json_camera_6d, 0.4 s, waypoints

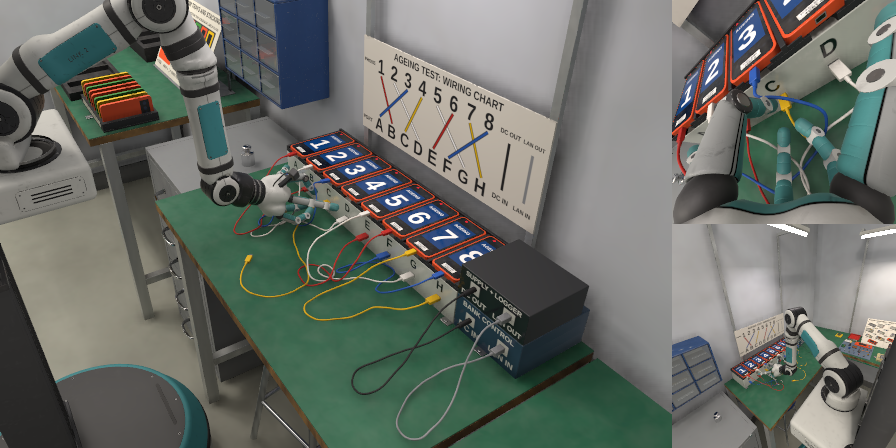R -68 -57 1503, 74 10 67, -38 88 29, 30, tips 0 -26 146, 113 -37 129, 13 18 146, -13 17 146, -113 -36 129. Base. Camera 861, -1 -82 -57
{"arm": {"position": [-0.068, -0.057, 1.503], "rotation": [0.556, 0.465, -0.689, -0.378, 0.880, 0.289], "gripper": 0.030, "thumb": [0.000, -0.026, 0.146], "index": [0.113, -0.037, 0.129], "middle": [0.013, 0.018, 0.146], "ring": [-0.013, 0.017, 0.146], "little": [-0.113, -0.036, 0.129]}, "base": [0.000, 0.000, 0.000]}

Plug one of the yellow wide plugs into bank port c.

{"arm": {"position": [-0.069, -0.058, 1.501], "rotation": [0.556, 0.466, -0.688, -0.380, 0.879, 0.288], "gripper": 0.029, "thumb": [0.000, -0.023, 0.146], "index": [0.112, -0.036, 0.129], "middle": [0.014, 0.019, 0.146], "ring": [-0.013, 0.018, 0.146], "little": [-0.113, -0.036, 0.129]}, "base": [0.000, 0.000, 0.000]}
